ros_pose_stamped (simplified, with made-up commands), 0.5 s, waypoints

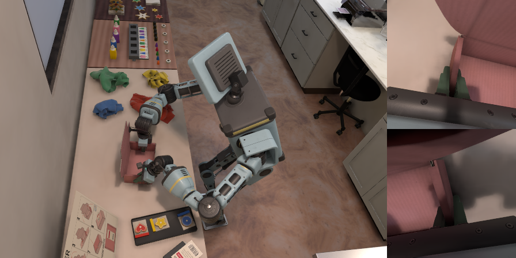R 537 -56 15, 0 0 -100, -22 -98 0, 9. L 598 146 38, 60 -14 -79, -22 -98 0, 9. Base. Camera 674 952 1382, -25 -61 -75, -96 23 13
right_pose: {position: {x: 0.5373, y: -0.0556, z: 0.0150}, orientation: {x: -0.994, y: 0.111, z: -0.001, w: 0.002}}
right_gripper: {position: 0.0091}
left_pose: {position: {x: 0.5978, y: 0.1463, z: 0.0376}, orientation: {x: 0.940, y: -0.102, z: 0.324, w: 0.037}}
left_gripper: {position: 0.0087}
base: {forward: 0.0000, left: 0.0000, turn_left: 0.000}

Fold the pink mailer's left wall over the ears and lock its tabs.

right_pose: {position: {x: 0.5366, y: -0.0564, z: 0.0040}, orientation: {x: -0.994, y: 0.110, z: 0.000, w: -0.001}}
right_gripper: {position: 0.0065}
left_pose: {position: {x: 0.6018, y: 0.1492, z: 0.0134}, orientation: {x: 0.941, y: -0.098, z: 0.324, w: 0.025}}
left_gripper: {position: 0.0244}
base: {forward: 0.0000, left: 0.0001, turn_left: 0.000}
